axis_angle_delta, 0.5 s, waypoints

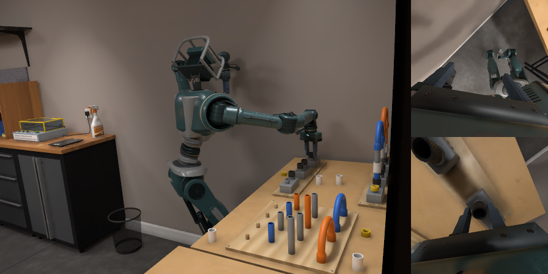R 572 -200 71, 0 -1 -100, -24 97 -1, 39. L 302 269 412, 0 -1 -100, -27 -96 1, 110. Base. Camera -539 -1703 585, 32 92 -21, 94 -34 -8

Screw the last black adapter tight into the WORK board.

right position: 0.0 0.0 0.0; rotation: 0.05 0.29 -0.95 0.2; gripper: 0.0
left position: 0.0 0.0 0.0
base: 0.0 0.0 0.0
